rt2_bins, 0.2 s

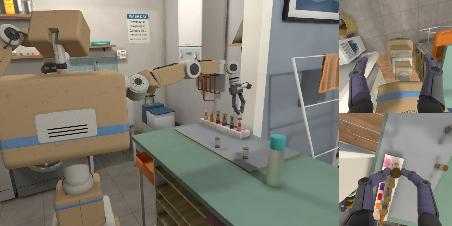R 52 -846 153, -23 -10 -97, -41 91 0, 19, tips 0 -18 146, 0 18 146. L 404 70 285, 0 0 -100, 0 -100 0, 126, tips 0 75 146, 0 -74 147. Base. Camera -961 -63 501, 90 -34 -27, -36 -93 -2

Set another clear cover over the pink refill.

0 128 128 118 128 128 128 246 128 128 128 128 128 128 128 128 128 128 128 128 0 128 128 128 128 128 128 128 128 128
